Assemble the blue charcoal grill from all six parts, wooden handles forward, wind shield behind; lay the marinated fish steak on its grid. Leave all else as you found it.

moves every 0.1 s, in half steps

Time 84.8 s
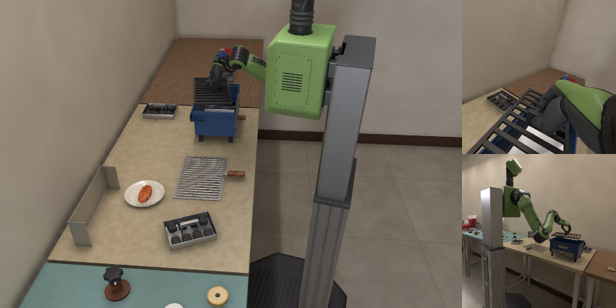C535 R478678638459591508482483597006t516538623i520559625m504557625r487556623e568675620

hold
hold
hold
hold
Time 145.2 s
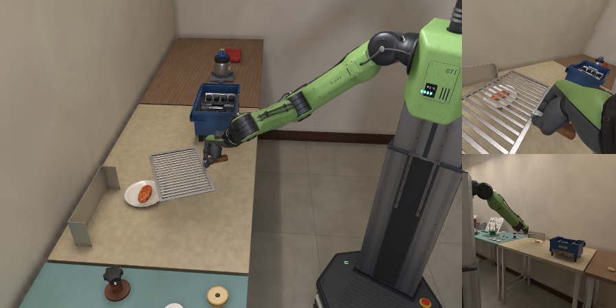C535 R479695520467593484454499589000t519541621i517550622m507545563r489544556e558663559

R483452459498478505500
R488460466498482505500
R491464471498484505500
R493470477500488504500
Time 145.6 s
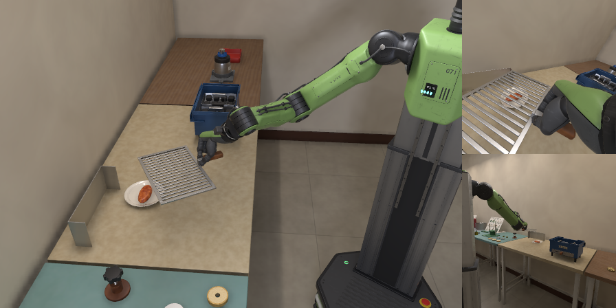C535 R476688512468592479443499582000t519541621i517550622m507545563r489544556e555662555

R493474481498490505500
R496482487498494505500
R498486492498496505500
R502490495
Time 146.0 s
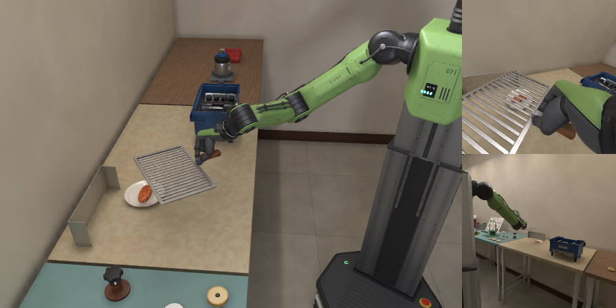C535 R475685510468592478440498580000t519541621i517550622m507545563r489544556e555661554

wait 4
Rt499532482i507469479
R504494500
hold
hold
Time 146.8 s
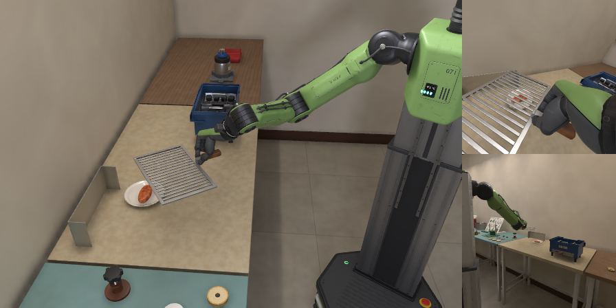C535 R475685510468592478440498580000t518540621i517550622m507545563r489544556e555661554

hold
B500500498
B500500490
B500500478
R504494503 B500500465
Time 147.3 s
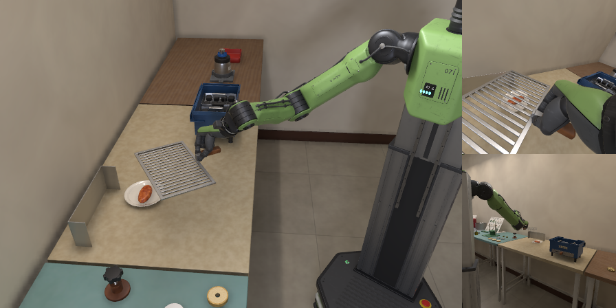C535 R475685517467592479443498582000t518540621i517550622m507545563r489544556e555661557

B500500454
R502496504 B500500444
B500500436
Rt498532482 B500500429
